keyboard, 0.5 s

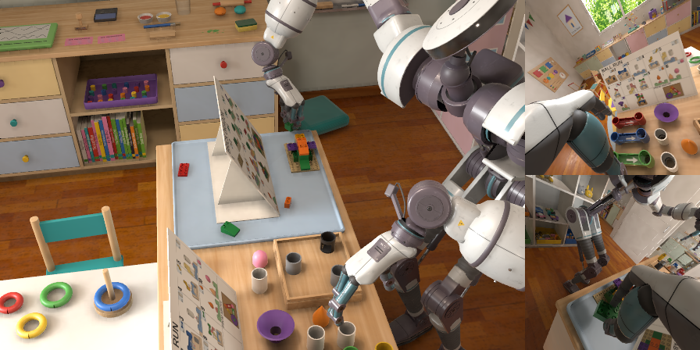R 78 1169 1734, -1 100 0, 59 0 -81, 13, tips 21 35 153, 23 81 155, 9 55 79. L 190 982 807, 0 100 0, 86 0 52, 119, tips 22 14 152, 30 -130 154, 6 -130 154. Camera 1255, -1 63 78, 100 2 0

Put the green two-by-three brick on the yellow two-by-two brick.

R> d4 r30 s19 q19 x13
